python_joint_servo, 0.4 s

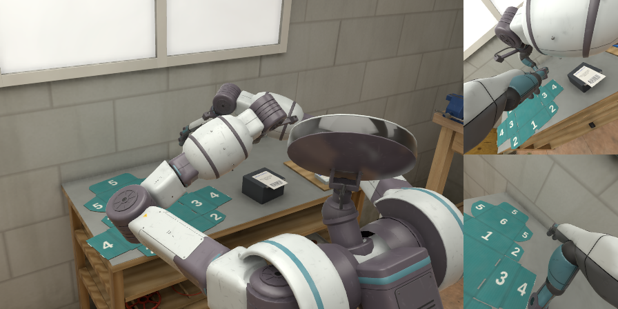R joints 122 31 -75 74 69 -76 30, 945 -127 986, -11 -2 -99, 97 21 -11, 119, tips 21 -45 130, 30 160 131, 6 160 132. L joints 116 14 -61 111 51 -115 77, 671 -120 1068, 0 0 -100, -100 0 0, 0, tips 83 -118 98, 33 -101 130, 7 -105 137. Torso joints 328. Base. Camera -423 693 1784, 73 -51 -45, -55 -83 5
right.servo_j([2.121, 0.548, -1.306, 1.297, 1.211, -1.322, 0.522])
right.gripper.move(0.119)
right.move_thumb(0.021, -0.045, 0.130)
right.move_index(0.030, 0.160, 0.131)
right.move_middle(0.006, 0.160, 0.132)
left.servo_j([2.023, 0.238, -1.071, 1.938, 0.887, -2.012, 1.342])
left.gripper.move(0.000)
left.move_thumb(0.083, -0.118, 0.098)
left.move_index(0.033, -0.101, 0.130)
left.move_middle(0.007, -0.105, 0.137)
torso.move(0.328)
base.move(0.000, 0.000, 0.000)

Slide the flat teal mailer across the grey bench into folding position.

right.servo_j([2.053, 0.563, -1.327, 1.321, 1.169, -1.253, 0.544])
right.move_thumb(0.021, -0.033, 0.140)
right.move_index(0.030, 0.148, 0.142)
right.move_middle(0.006, 0.149, 0.143)
left.servo_j([2.127, 0.435, -1.226, 1.964, 1.013, -1.824, 1.381])
torso.move(0.327)
